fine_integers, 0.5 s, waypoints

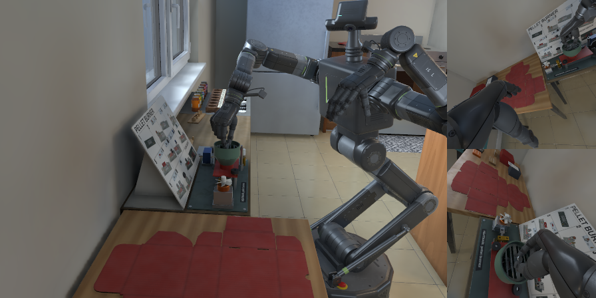R 578 111 153, -2 0 -100, 78 63 -1, 2, tips 15 35 124, 16 58 126, 7 45 62, -10 43 56, -22 41 51. L 328 429 333, 0 0 -100, -100 0 0, 96, tips 15 12 123, 21 -106 124, 4 -106 125, -13 -107 122, -28 -104 102. Base. Camera 962 1341 630, -27 -89 -36, -96 28 2
57845,11086,15276,-13493,-28173,80,223,1468,3459,12426,1587,5819,12563,667,4545,6232,-1000,4267,5587,-2172,4139,5121,32842,42875,33316,22192,-22197,5,9600,1504,1197,12309,2111,-10565,12424,400,-10618,12530,-1256,-10691,12154,-2816,-10436,10223,0,0,0

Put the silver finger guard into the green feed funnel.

57777,11071,14089,-13493,-28167,74,0,1577,4640,12018,1750,4562,12082,664,4543,6216,-1014,4296,5569,-2131,4138,5118,32844,42861,33320,22198,-22203,7,9600,1503,1197,12309,2111,-10565,12424,400,-10618,12530,-1256,-10691,12154,-2816,-10436,10223,0,13,-1
